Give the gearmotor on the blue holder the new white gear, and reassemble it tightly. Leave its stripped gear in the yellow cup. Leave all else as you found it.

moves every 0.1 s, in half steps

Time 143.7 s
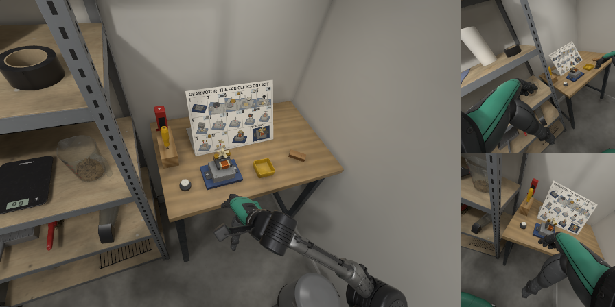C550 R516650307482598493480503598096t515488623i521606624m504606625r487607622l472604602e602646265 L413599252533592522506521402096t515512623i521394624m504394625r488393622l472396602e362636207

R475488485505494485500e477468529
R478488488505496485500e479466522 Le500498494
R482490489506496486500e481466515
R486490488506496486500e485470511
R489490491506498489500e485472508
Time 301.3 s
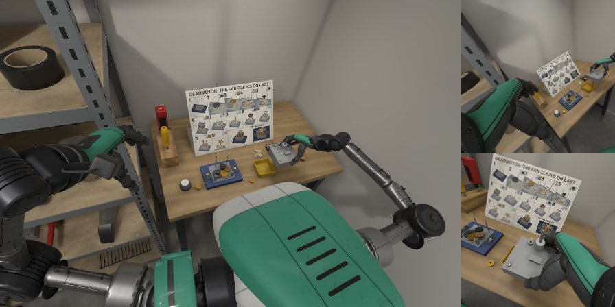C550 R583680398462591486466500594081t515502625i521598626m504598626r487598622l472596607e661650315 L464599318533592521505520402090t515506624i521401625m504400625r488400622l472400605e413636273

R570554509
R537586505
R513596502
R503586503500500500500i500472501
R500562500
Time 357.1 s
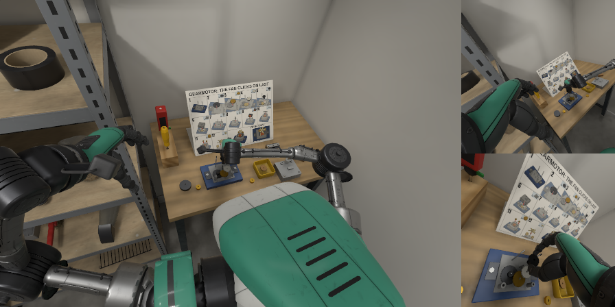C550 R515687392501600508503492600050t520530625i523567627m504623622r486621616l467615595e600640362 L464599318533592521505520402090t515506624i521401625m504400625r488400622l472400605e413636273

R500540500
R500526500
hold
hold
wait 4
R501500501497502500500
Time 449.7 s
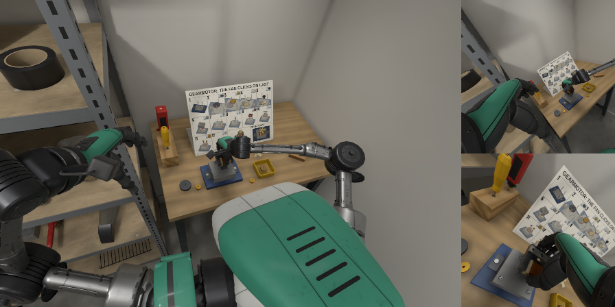C550 R513685393500600507465494593059t515509625i521583625m504583625r487583622l472578609e608634360 L464599317533592521506520402090t515506625i521401625m504400625r488400622l472401605e413636272

hold
Rt501526497i500486499m500492499r500498500
Rt502539492i500479497m501489498r500496500
Rt503546488i500475496m501487498r501495500
Ri499474495m500486497
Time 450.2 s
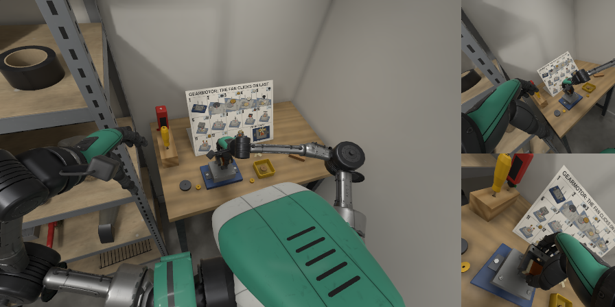C550 R513685393500600507465494593058t516510625i521583625m504583626r488583622l472578609e608634360 L464599317533592521506520402090t515506625i521401625m504400625r488400622l472401605e413636272

Rm500486497
Rt502543488i499475495
Rt502538491i500478497m500488498
Rt501530494i500482497m500490498r500497500
R499498499t500524496i500485498m500492498
R499500499t500521498i500487499m501493499r500498500
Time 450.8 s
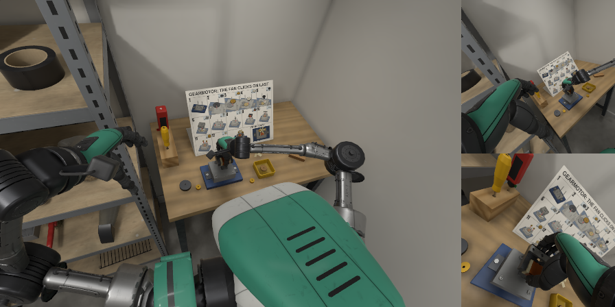C550 R513686393500600507465494593058t516509624i521583625m504583625r488583622l472578609e607634360 L464599317533592521506520402090t515506625i521401625m504400625r488400622l472401605e413636272

R500502500t500519498i500489499m501494499
R500500500t500519498
R500498497t501527496i499486499m500492499
R500498497t502539492i499479497m500489498r500496499
Rt503545487i499475495m500487497r500495499
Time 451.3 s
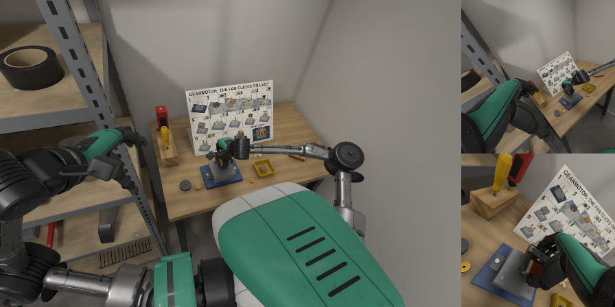C550 R513687393500600507465494593058t516510625i521583625m504583626r488583622l472578609e607635360 L464599317533592521506520402090t515506625i521401625m504400625r488400622l472401605e413636272

R501498499t503546487m500486497
R503498500
Rt502543488
Rt501538491i500478496m500488497
R500498500t500530494i500482497m500490498r500497500
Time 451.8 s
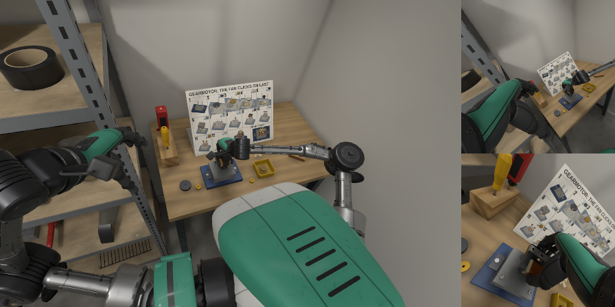C550 R513687393500600507465494593058t516510625i521583625m504583625r487583622l472578609e608635360 L464599317533592521506520402090t515506625i521401625m504400625r488400622l472401605e413636272

Rt499522497i500486499m500492499r500498500
R499498499t499517498i500489499m501494499
Rt499515498i500491499m501495499r500499500
Rt499517498i500490499
R501496499t500526497i500486499m500492499r500498500
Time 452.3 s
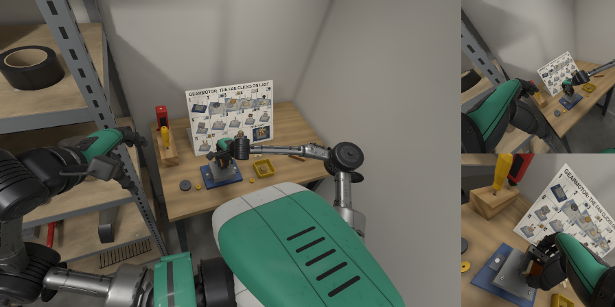C550 R513687394500600507465494593059t515509624i521582625m504583625r487583622l472578609e607635360 L464599317533592521506520402090t515506625i521401625m504400625r488400622l472401605e413636272

Rt502539492i500479497m500489498r501496500
Rt503546487i500475495m500487497r501495500
Rm500486497
hold
Rt503543489r500495499
Rt502537491i499478496m500488497
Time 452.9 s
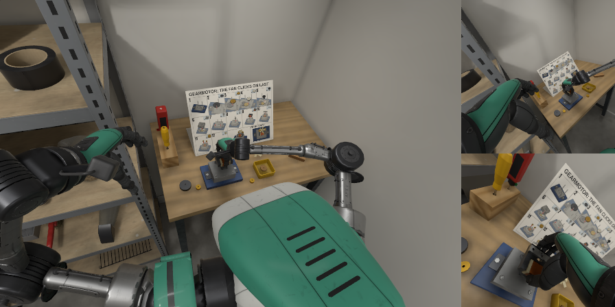C550 R513687393500600507465494593058t515510625i522583625m504583626r488583622l472578609e607635360 L464599317533592521506520402090t515506625i521401625m504400625r488400622l472401605e413636272

Rt501530495i499483498m500490498r500497499
Rt500521498i499487499m500493499r500498500
R500498500494500500500t500514498i500491499m500495499r500499500
R500500503489500499500t500512499i500493499m500496499e497496500
R500500503489500499500t500515498i500492499m500495499
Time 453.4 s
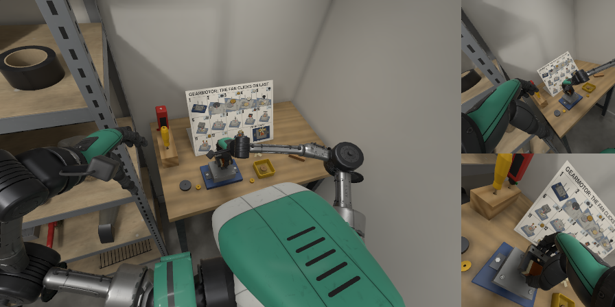C550 R513688394500600503465498594059t515508624i521583625m504583625r488583622l472578609e607635360 L464599317533592521506520402090t515506625i521401625m504400625r488400622l472401605e413636272

R499498501t501527497i500486499m500492499r500498500
R497498500497500500500t503541491i499478497m500488498r500496500
Rt504546487i499475495m500486497r500495500
R500498497
R500498497
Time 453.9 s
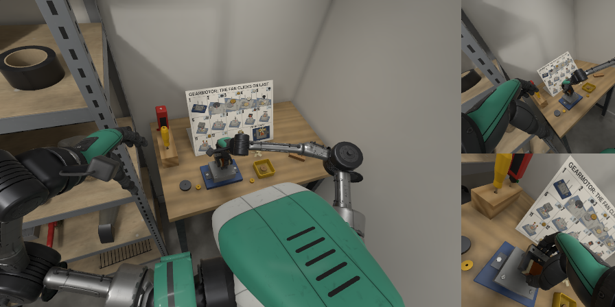C550 R513688394501600500465501594057t516510624i520583625m504583625r487583622l472578609e607635360 L464599317533592521506520402090t515506625i521401625m504400625r488400622l472401605e413636272

R503500497t502542489i500476496m501487497
Rt501536492i500479497m501488498
R503500500t500528495i500483498m501491498r500497500
R501498501t499521497i500487499m500493499r500498500
R503498503t498516498i500489499m500494499
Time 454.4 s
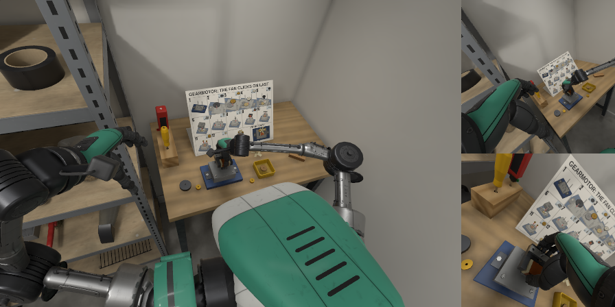C550 R513689394501600500465501594058t516510625i521583625m504583626r487583622l472578609e607636360 L464599317533592521506520402090t515506625i521401625m504400625r488400622l472401605e413636272

R500498503t498513499i500491499m500495499r500499500
Rt498517498i500490499m500494499
R500500500t500528496i500485498m500492498r501498500
R499500499t502542490i499479496m500488497r501496499
Rt503547487i499476495m500487497r501495499
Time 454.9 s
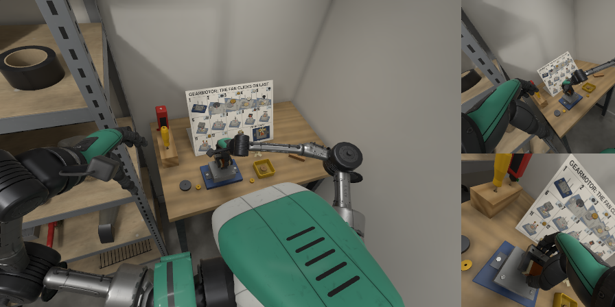C550 R513690394501600500465501594058t515509624i521582625m504582625r488583622l472578609e607636360 L464599317533592521506520402090t515506625i521401625m504400625r488400622l472401605e413636272

R499498496
R500498497r500495500
R501498499t503542489i500477496
R503500500t502536492i500480497m501489498r500496500
R501506499t502529495i500484498m501491498r500497500
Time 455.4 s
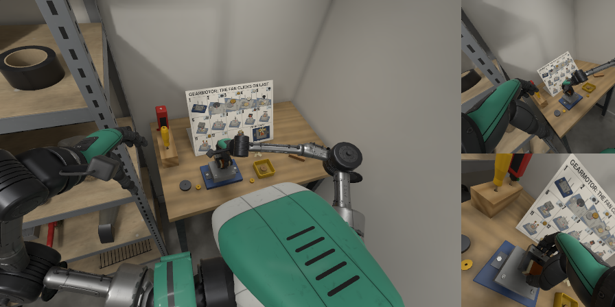C550 R513690394501600500465501594058t515510625i521582625m504583625r488583622l472578609e607636360 L464599317533592521506520402090t515506625i521401625m504400625r488400622l472401605e413636272

R501512499t501522497i500487499m501493499r500498500
R500512500t500518498i500489499m500494499
R500508500t499516498i500490499m500495499r500499500
Rt500519498i500489499m500494499
Rt501529495i499484498m500492498r500498500
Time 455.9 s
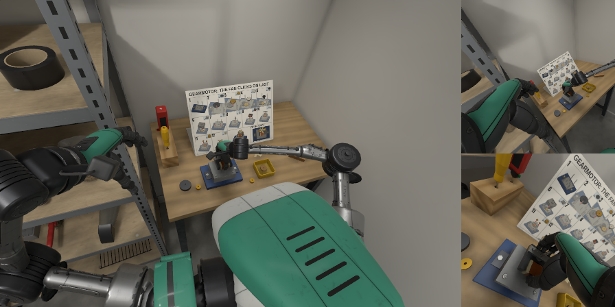C550 R513693394501600500465501594059t515509624i521583625m504583625r487583622l472578609e607638361 L464599317533592521506520402090t515506625i521401625m504400625r488400622l472401605e413636272

Rt502542490i499477497m500488498r500496499
Rt503546487i499475495m500486497r500495499
R500500500t501526496i500486499m500492499r500497500
Rt500502500i500499500m500499500r500500501
Rt500498500i500501500m500501500r500501500l500501500
Rt500498500i500502500m500502500r500502500l500502500
Rt500498500i500502500m500502500r500503500l500503500
Rt500498500i500503500m500503500r500504500l500504500
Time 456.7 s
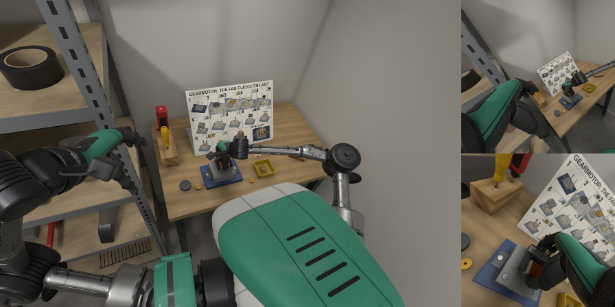C550 R513693394501600500465501594063t516506624i521585625m504585625r487585622l472580609e607638361 L464599317533592521506520402090t515506625i521401625m504400625r488400622l472401605e413636272

Rt500493500i500507500m500508500r500508500l500511500
Rt500492500i500509500m500509500r500509500l501513498
Rt500494500
Rl500505498
hold
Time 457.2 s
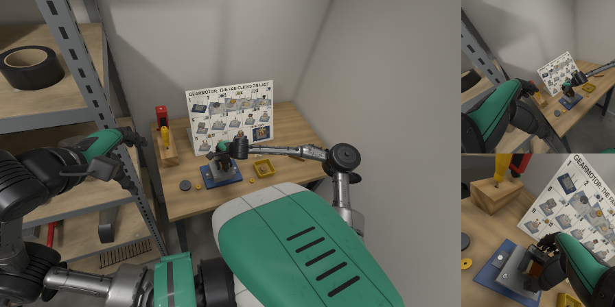C550 R513693394501600500465501594081t515498624i521594625m503594625r487595622l474591608e607638361 L464599317533592521506520402090t515506625i521401625m504400625r488400622l472401605e413636272

Rt500501500
hold
hold
R501478499
R501456499
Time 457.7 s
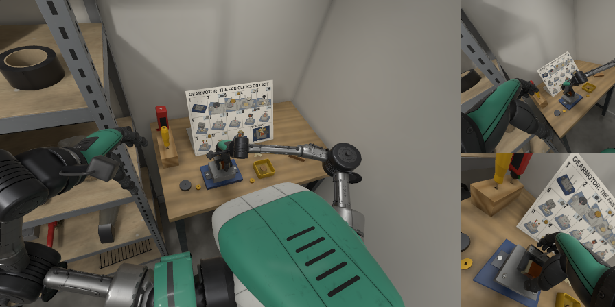C550 R513691394500600500465501594080t516499624i521594625m503594625r487595622l472594607e607637361 L464599317533592521506520402090t515506625i521401625m504400625r488400622l472401605e413636272

R501442499e502470493
R500442500
R499446499
R500454500
R500474500
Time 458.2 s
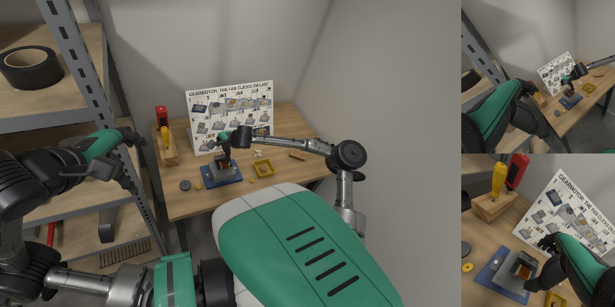C550 R513678394500600500465500594080t516499624i521594625m504594625r487595622l472594607e607632359 L464599317533592521506520402090t515506625i521401625m504400625r488400622l472401605e413636272

hold
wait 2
Rm500499500
Rt500497500i499503500m500486497r500493499l500501500
Rt500493500i497508500m501461481r501469491l502482503
Rt500490499i495510499m502454463r502449469l506453491
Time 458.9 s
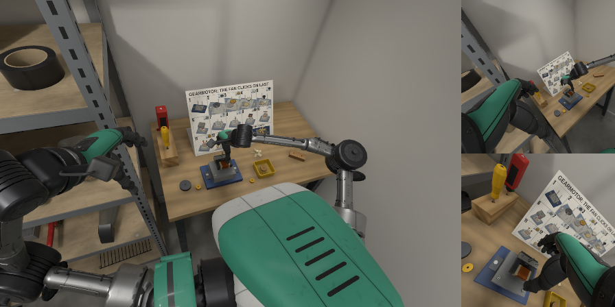C550 R513677394501600500465501594077t515496625i520598626m504578621r487585621l473591608e607631359 L464599317533592521506520402090t515506625i521401625m504400625r488400622l472401605e413636272

Rt500492498i496507498m502467457r503454454l507445466
Ri497503499m502486471r502476455l503465453
Rr501495473l501490464
Rm500498493l499501482
Rr500501497l501500496
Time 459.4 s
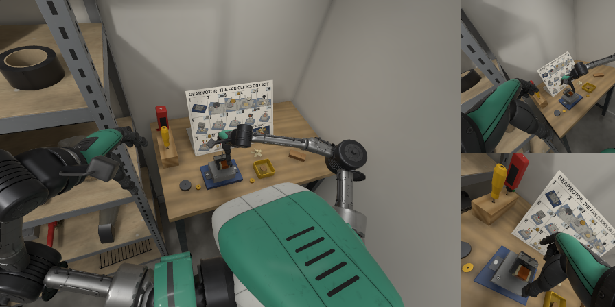C550 R513677394501600500465501594071t515488623i515606624m506544578r490540568l478539563e607631359 L464599317533592521506520402090t515506625i521401625m504400625r488400622l472401605e413636272

Rm500500496r500500498l501500498
R501498499t500504501i500499500r500500499l501501498
R519498494t500514502i500494502
R545500486t500518502i500489502
R573500479t500516501i500485501
